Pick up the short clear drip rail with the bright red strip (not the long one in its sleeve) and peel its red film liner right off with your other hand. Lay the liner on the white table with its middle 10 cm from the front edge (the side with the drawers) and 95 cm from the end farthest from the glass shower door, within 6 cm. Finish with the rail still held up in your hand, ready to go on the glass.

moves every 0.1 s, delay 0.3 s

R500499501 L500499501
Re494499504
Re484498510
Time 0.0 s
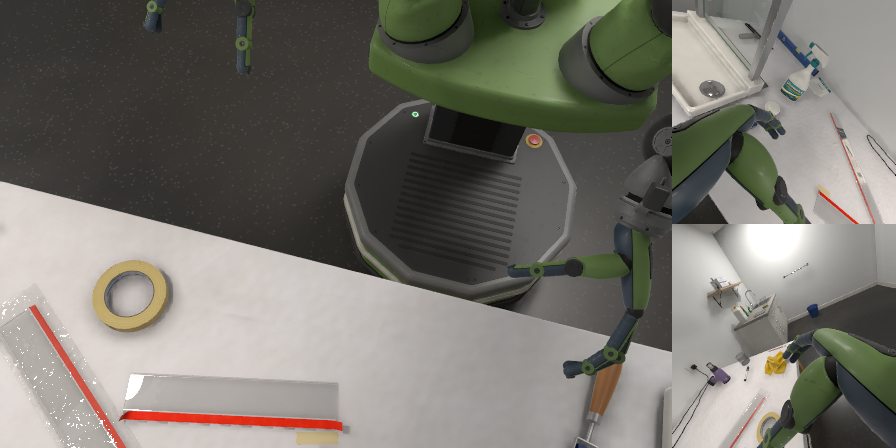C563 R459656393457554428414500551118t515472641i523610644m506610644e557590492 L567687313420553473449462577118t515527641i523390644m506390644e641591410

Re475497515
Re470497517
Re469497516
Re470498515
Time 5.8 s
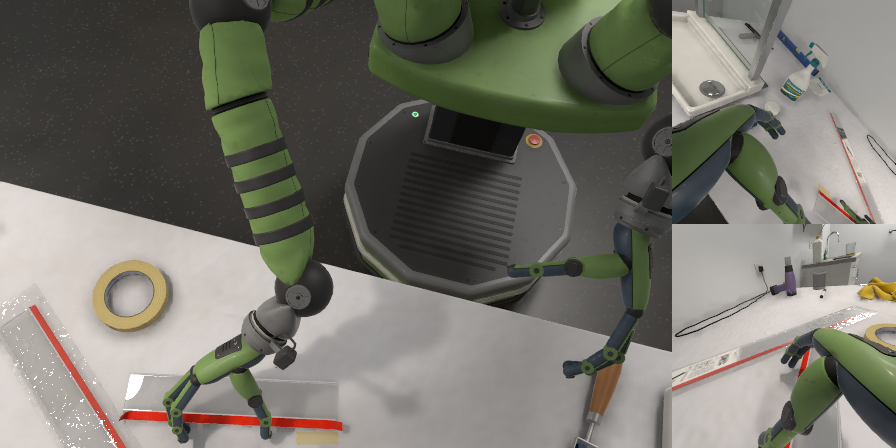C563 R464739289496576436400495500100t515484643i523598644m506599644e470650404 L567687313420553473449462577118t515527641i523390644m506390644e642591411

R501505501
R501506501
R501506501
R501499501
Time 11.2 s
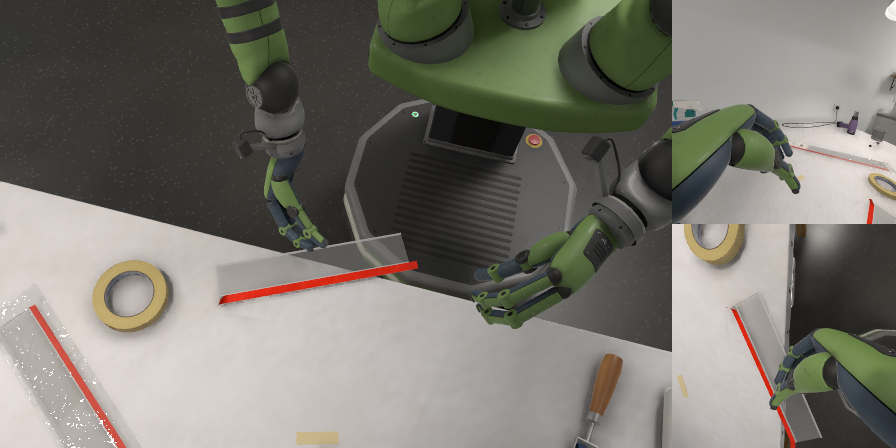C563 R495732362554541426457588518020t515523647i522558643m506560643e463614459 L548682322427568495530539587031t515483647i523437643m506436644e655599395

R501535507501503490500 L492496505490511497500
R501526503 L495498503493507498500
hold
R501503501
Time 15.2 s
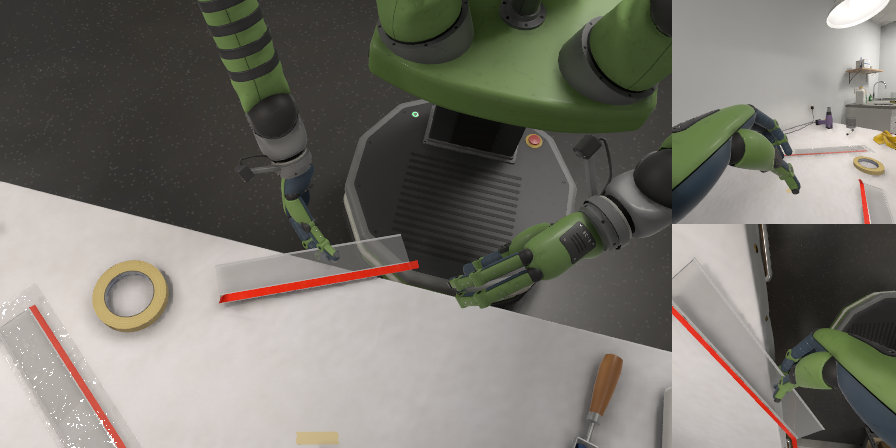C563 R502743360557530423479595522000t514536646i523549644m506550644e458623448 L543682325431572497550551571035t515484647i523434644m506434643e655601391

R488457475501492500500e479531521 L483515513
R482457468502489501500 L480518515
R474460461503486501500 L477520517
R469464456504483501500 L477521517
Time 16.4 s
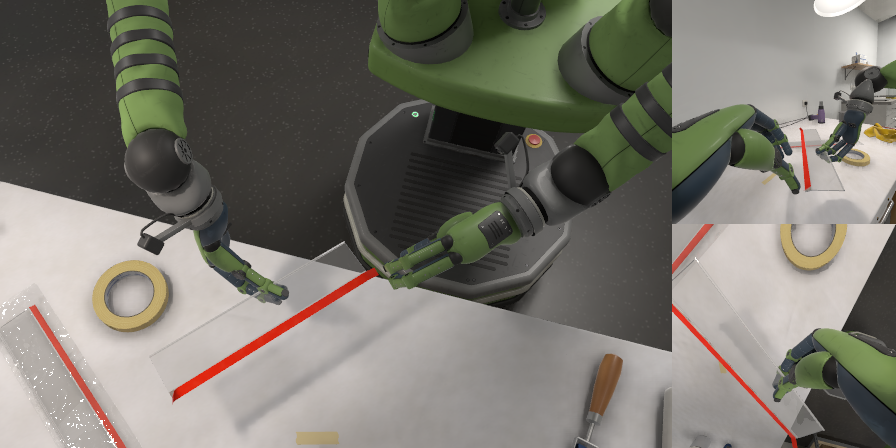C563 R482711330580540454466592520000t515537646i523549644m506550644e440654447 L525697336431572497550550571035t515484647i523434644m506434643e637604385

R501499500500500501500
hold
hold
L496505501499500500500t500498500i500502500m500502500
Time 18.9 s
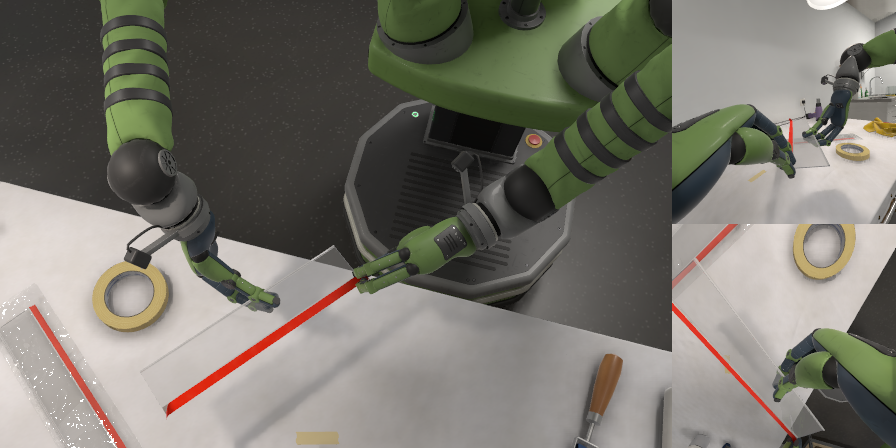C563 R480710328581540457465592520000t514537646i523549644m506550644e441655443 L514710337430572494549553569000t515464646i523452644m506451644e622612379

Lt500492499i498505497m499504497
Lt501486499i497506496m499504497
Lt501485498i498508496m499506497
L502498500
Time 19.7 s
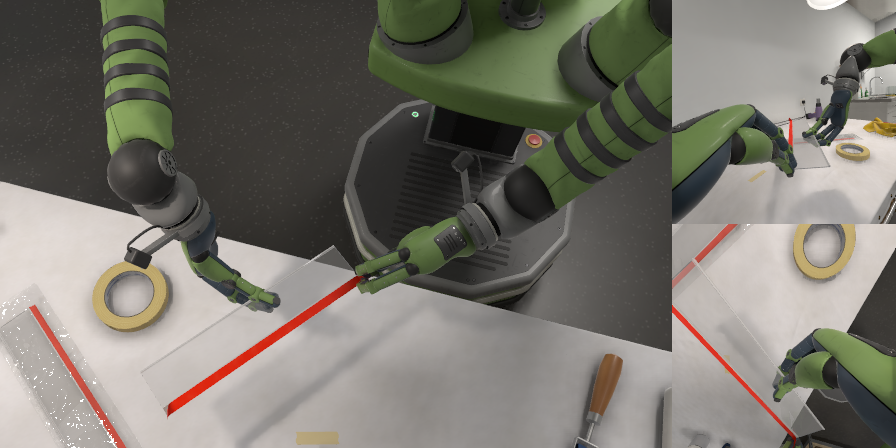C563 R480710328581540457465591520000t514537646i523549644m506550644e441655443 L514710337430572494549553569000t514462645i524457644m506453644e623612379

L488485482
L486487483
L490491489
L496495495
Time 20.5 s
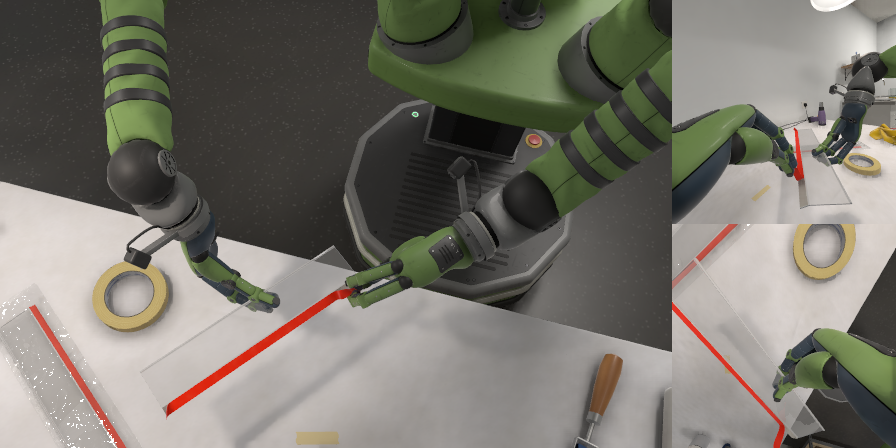C563 R480710328581540457465592520000t515537646i523549644m506550644e441655443 L511701329430572494549553569000t514462645i524457644m506453645e625611380

R498498505501499500500 L491498500
R495497510501498501500 L480496499499500500500
R489496518502496502500 L465492497
R486496523503495503500 L456489494498499499500
R484495527504494503500 L450486492
R482495529504493503500 L449483489498498499500
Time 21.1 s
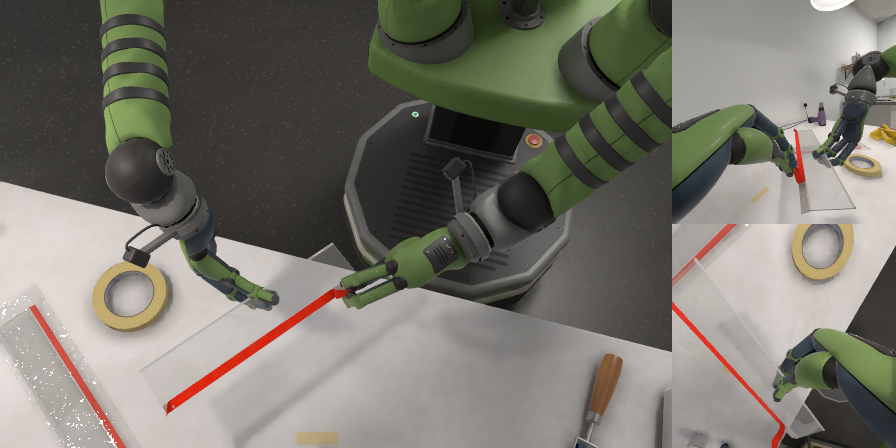C563 R479710329581541458464591520000t515537646i523549644m506550644e441655444 L508701329430572494549553569000t514462645i524457644m506453645e623612379

R481495532504492504500 L452479486498498499500
R478494535505492504500 L455475482498498499500
R477493538505492505500 L462470478497498499500
R476493539506491505500 L470465474497497499500
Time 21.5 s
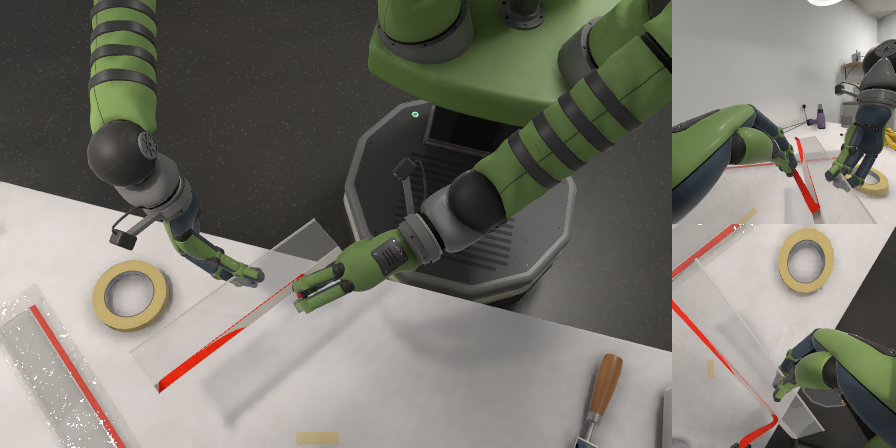C563 R473709338582545465460589521000t515537646i523549644m506550644e440653449 L491697325431572493549554568000t514462645i524457644m506453645e611615380

R476494540506491505500 L483459472497497499500
R476494539506491504500 L497456471497497499500
R478495536505492504500 L512455472497497499500
R481494531504493504500 L523455475497498499500
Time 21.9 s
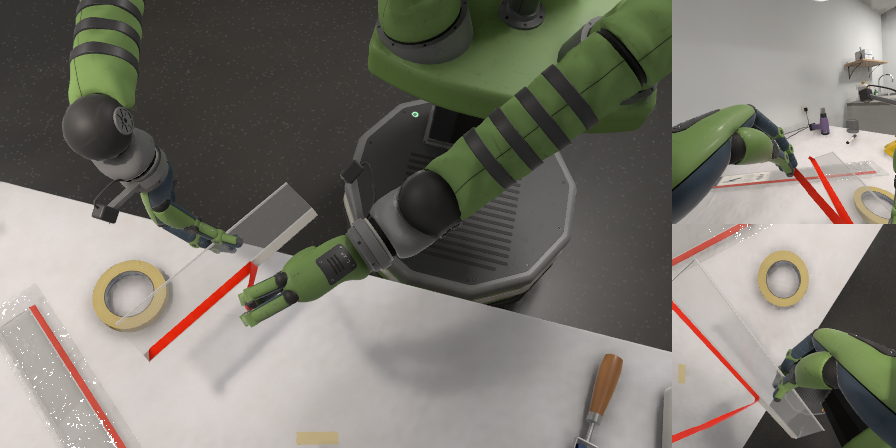C563 R465707351582551476453586522000t515537646i523549644m506550644e440649456 L476687317433574489549555568000t514462645i524457644m506453645e602619382

R484495526504494503500 L531457479498498499500
R487496522503495503500 L536460481498498499500
R489497519503495502500 L539462485
R491497516502496502500 L542464486498499499500
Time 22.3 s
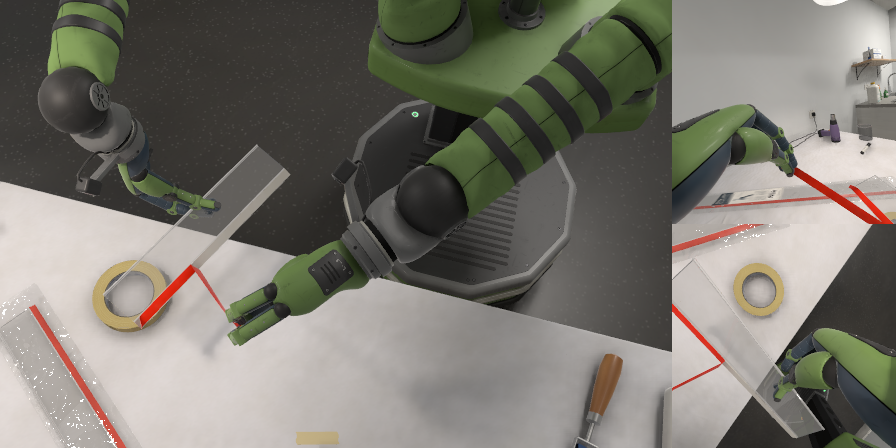C563 R456706364581557487447582522000t515537646i523549644m506550644e440646461 L478672307435574485548556568000t514462645i524457644m506453645e604618382

R494497512502497502500 L543465488499499499500
R495497510 L541468490499499499500
R497498507501498501500 L535473494
L529481501499499499500
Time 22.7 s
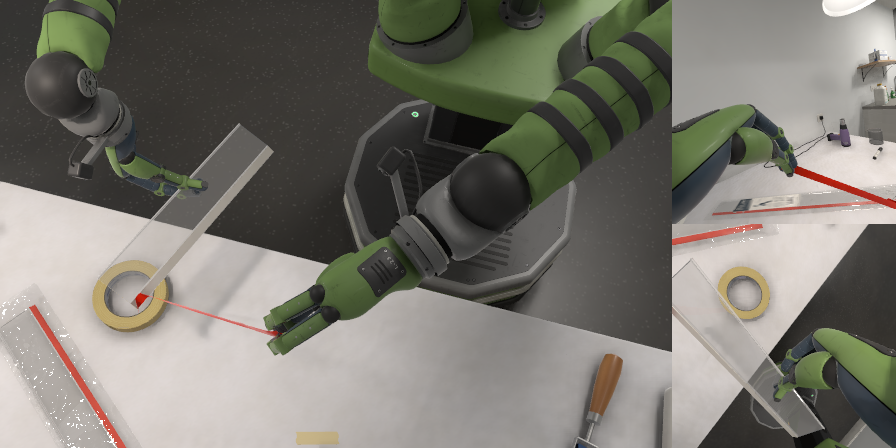C563 R451705371580559494443579522000t515537646i523549644m506550644e441644464 L491659301436575482547557568000t514462645i524457644m506453645e615612382

L525491516499499499500
R501499501 L524502531498498498500
L523516544497498498500
L522530550497497498500
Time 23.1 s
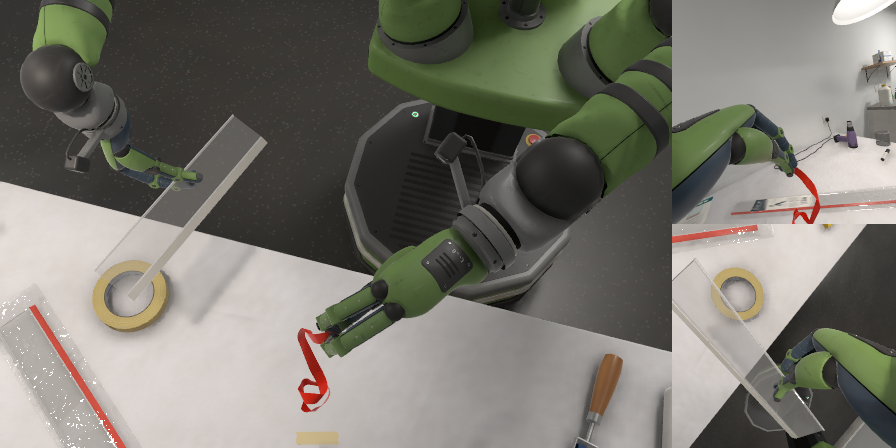C563 R449705374580560497442578522000t515537646i523549644m506550644e441643465 L503650298437575480547557568000t514462645i524457644m506453645e627608383

L519543548497497498500
L517551542498497498500
L513558534498498497500e481495518
L511562527498498498500
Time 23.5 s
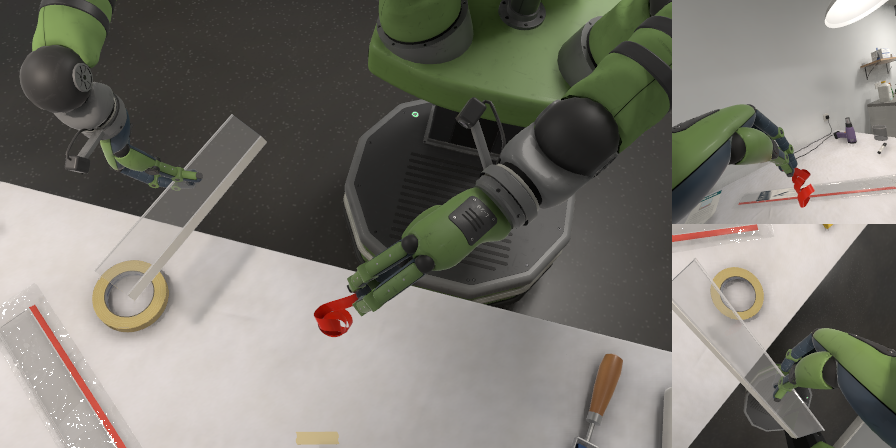C563 R449705374580560497442578522000t515537646i523549644m506550644e441643465 L511654311439576476546558567000t514462645i524457644m506453644e630599396

L508566522
L507568516499499499500
L506566511
L505564507
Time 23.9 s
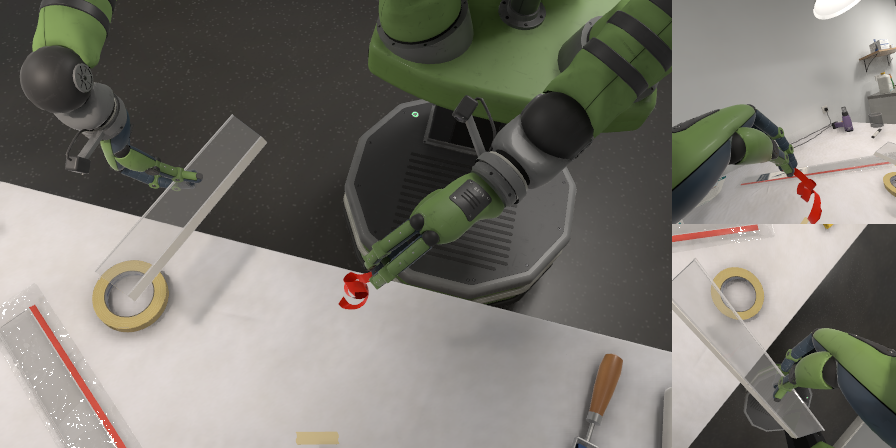C563 R449705374580560497442578522000t515537646i523549644m506550644e441643465 L516673324441576473545559567000t514462645i524457644m506453644e625596404

L504561505
L504560503
L504558501e467530477
L504558500e468533478
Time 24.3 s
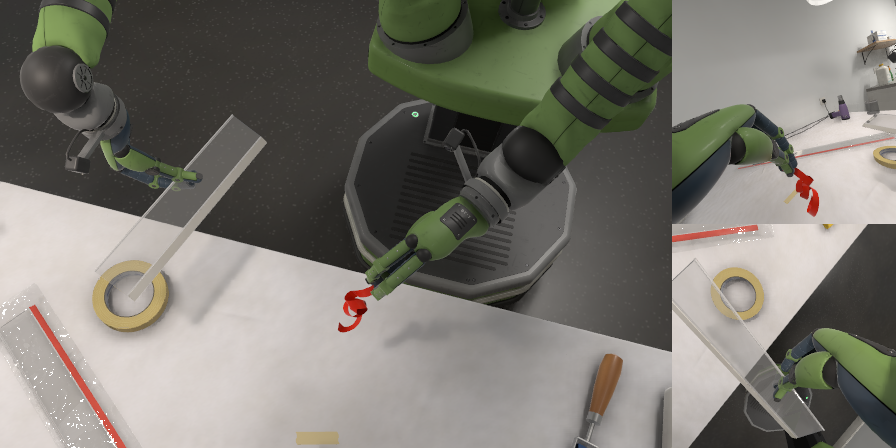C563 R449705374580560497442578522000t515537646i523549644m506550644e441643465 L517697328442576471545559567000t514462645i524457644m506453644e615601398

L504557499
L504555499
L503546499
L503536499
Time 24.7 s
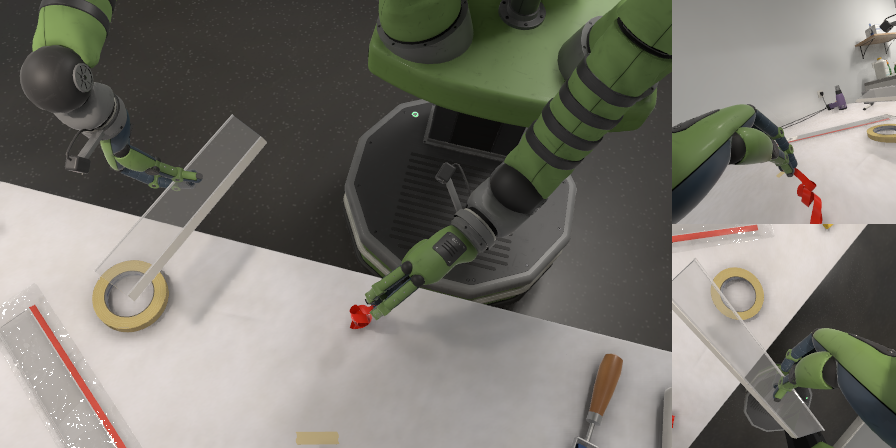C563 R449705374580560497442578522000t515537646i523549644m506550644e441643465 L518718329442577472546559567000t514462645i524457644m506453644e604611390

L502520500
L502509500
hold
hold
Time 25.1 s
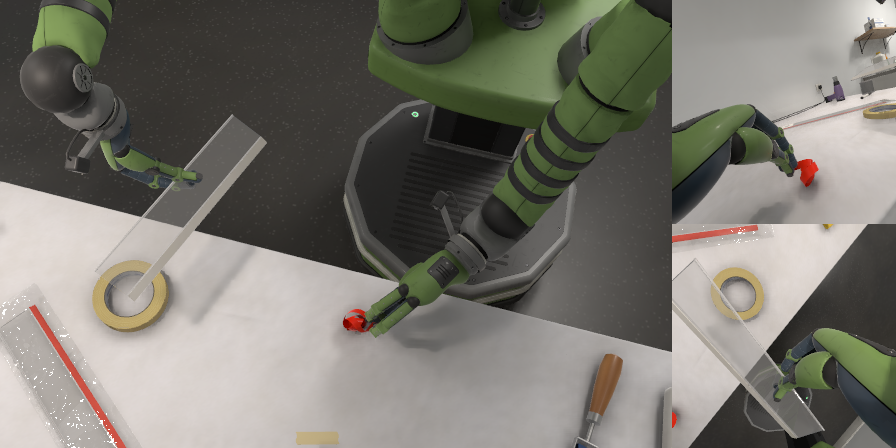C563 R449705374580560497442578522000t515537646i523549644m506550644e441643465 L519735328442577472546559567000t514462645i524457644m506453644e596623382

hold
hold
hold
hold
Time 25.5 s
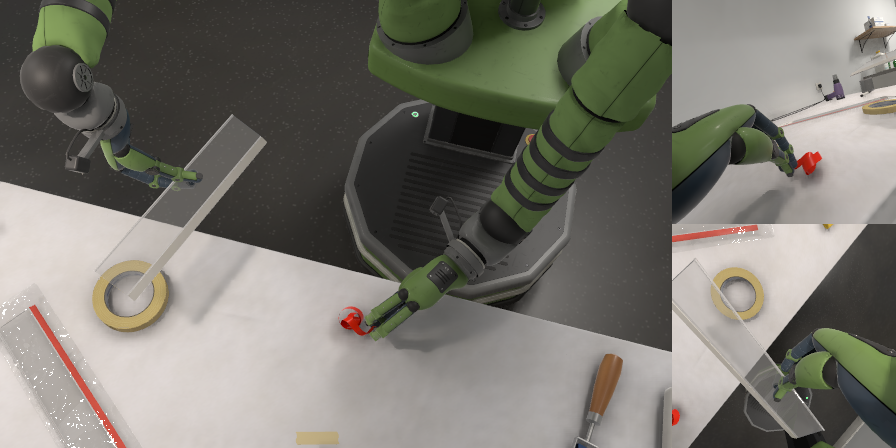C563 R449705374580560497442578522000t515537646i523549644m506550644e441643465 L519738328442577472545559567000t514462645i524457644m506453644e595625381

Lt501490499i498504497m500504497
Lt501502501i499495499m501496499
Lt501513501i501487500m501489499
Rt504521497 Lt501517501i500487500m500488499
Lt500515501i500489501m500490501
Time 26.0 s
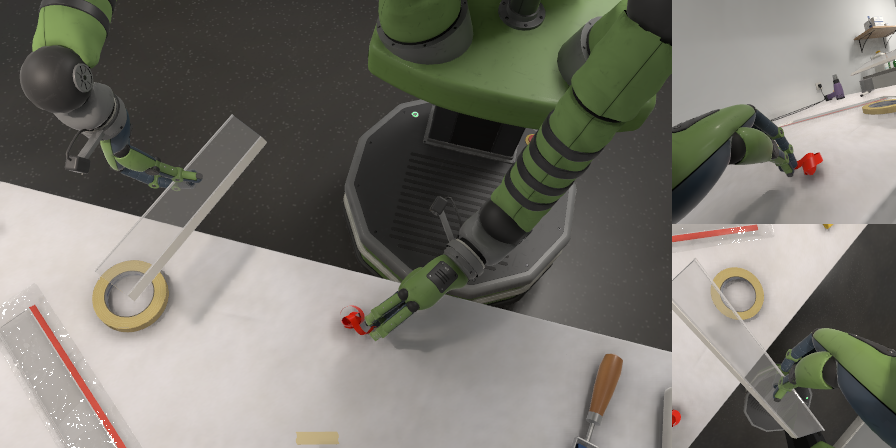C563 R449705374580560497442578522000t515537646i523549644m506550644e441643465 L519738328442577472546559567000t514462645i524456643m506453644e595625381

Lt500507500
Li499498500m500499500
hold
L503491502t500502500i500498500m500498500
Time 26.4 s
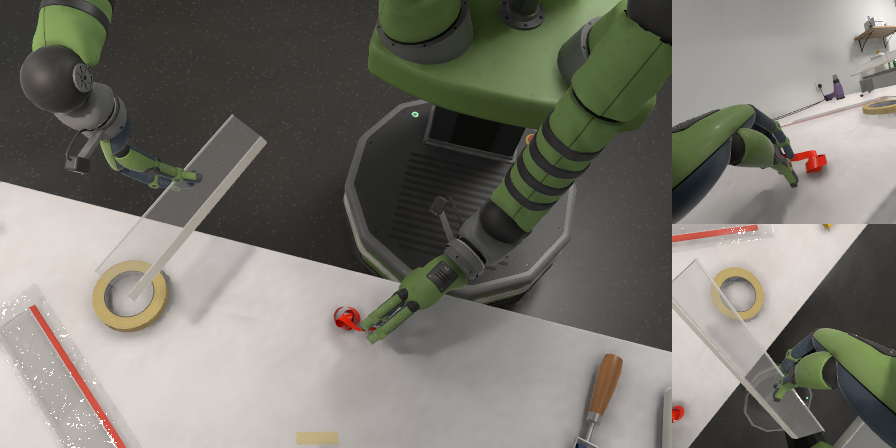C563 R449705374580560497442578522000t515537646i523550644m506550644e441643465 L519738328442577472546559567022t515477647i524441644m506440644e595625381

L506478503t500501500i500499500m500499500
L512462504t500506500i500494500m500494500
L520450503t500501500i500498500m500499500
L532449501t500506500i500495500m500495500e541460519
L544454497t500503500
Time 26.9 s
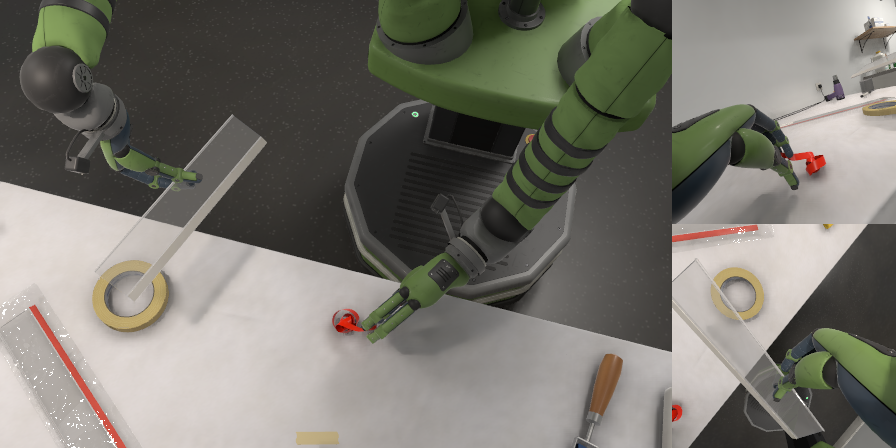C563 R449705374580560497442578522000t515537646i523550644m506550644e441643465 L520736329442577472546559567026t515479647i523439644m506438644e597623382

L554461493t500507500i500494500m500494500
L559464491i500495500m500495500
L555468491t500505499i500495500m500495500
L547473493t500509499i500492500m500492500
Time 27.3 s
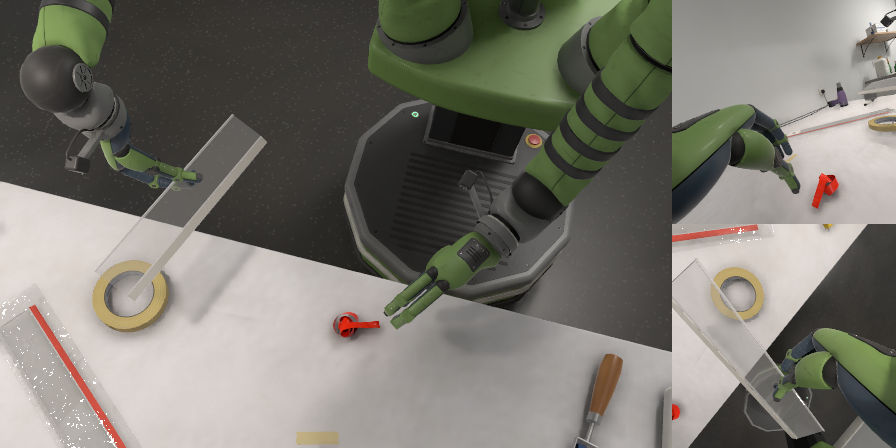C563 R449705374580560497442578522000t515537646i523550644m506550644e441643465 L529719329442576471545559567036t515484647i523434644m506433644e610610388

L532482495i500493500m500493500
hold
L506497500
hold
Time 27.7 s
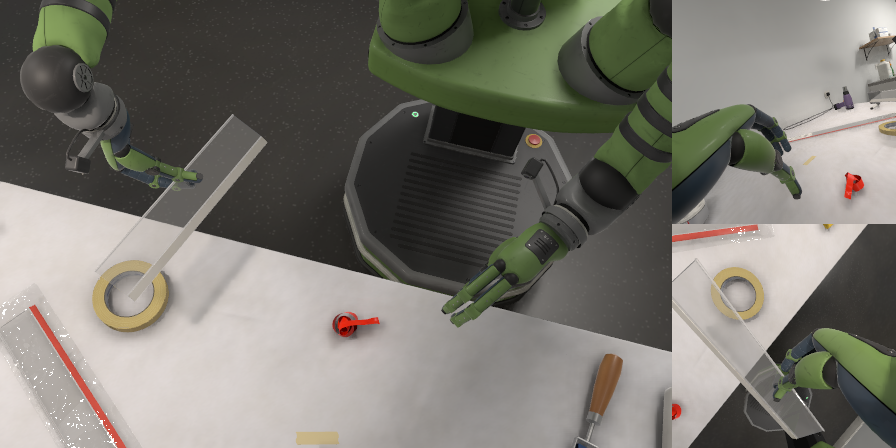C563 R449705374580560497442578522000t515537646i523550644m506550644e441643465 L548708326442576471545559567050t515491646i523426644m506426644e630601392

L501499501
hold
hold
hold
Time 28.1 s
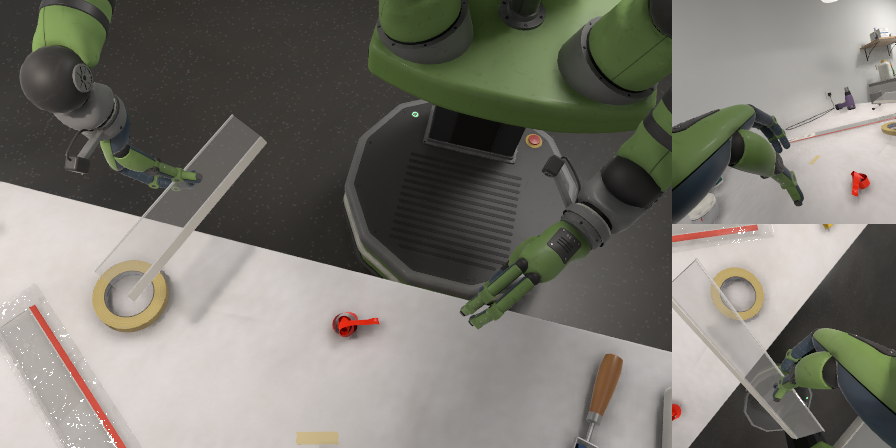C563 R449705374580560497442578522000t515537646i523550644m506550644e441643465 L552706326442577472545559567060t515497646i523422644m506422644e634600393

hold
hold
hold
hold
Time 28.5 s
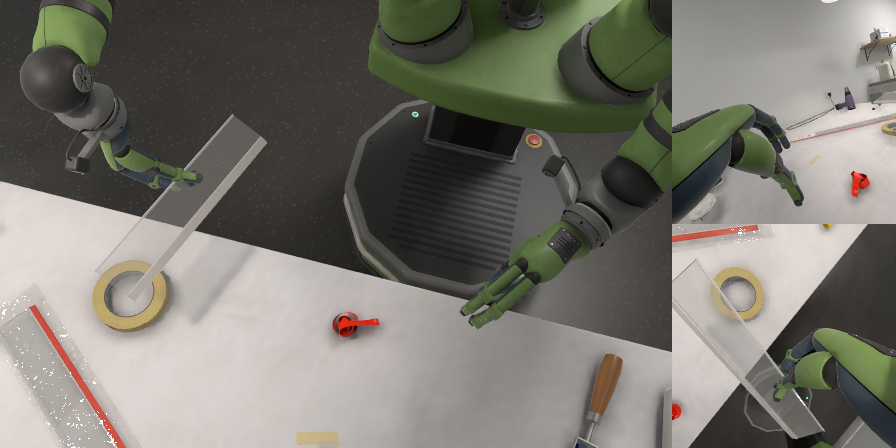C563 R449705374580560497442578522000t515537646i523550644m506550644e441643465 L552706326442577472545559567060t515497646i523422644m506422644e634600393

hold
hold
hold
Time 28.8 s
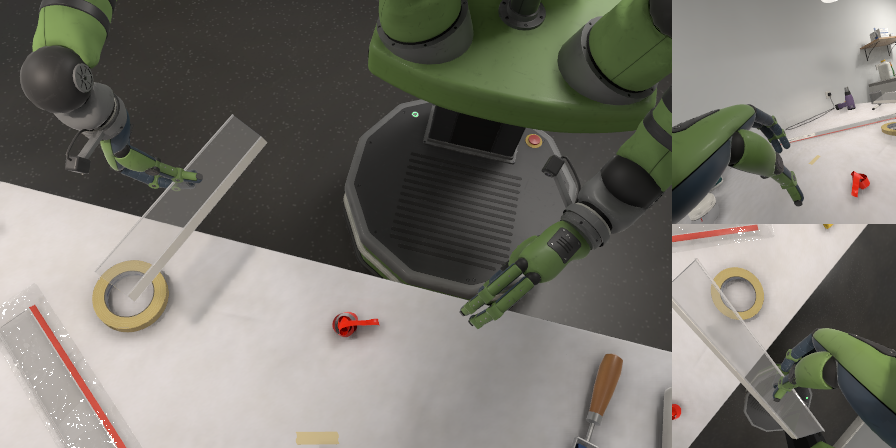C563 R449705374580560497442578522000t515537646i523550644m506550644e441643465 L552706326442577472545559567060t515497646i523422644m506422644e634600393

hold
hold
hold
hold
hold
hold
hold
hold
hold
Rt502521497
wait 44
Rt503521497i498488495
hold
hold
hold
hold
hold
hold
hold
hold
hold
hold
hold
hold
hold
hold
hold
hold
hold
hold
hold
hold
hold
hold
hold
hold
hold
hold
hold
hold
hold
hold
hold
hold
hold
hold
hold
hold
hold
hold
hold
hold
hold
Rt504521497i497487494
hold
hold
hold
hold
hold
hold
hold
hold
hold
hold
hold
hold
hold
hold
hold
hold
hold
hold
hold
hold
hold
hold
Rt502521497
hold
hold
hold
hold
hold
hold
hold
hold
hold
hold
hold
hold
hold
hold
hold
hold
hold
hold
Ri496486493m500493497
done
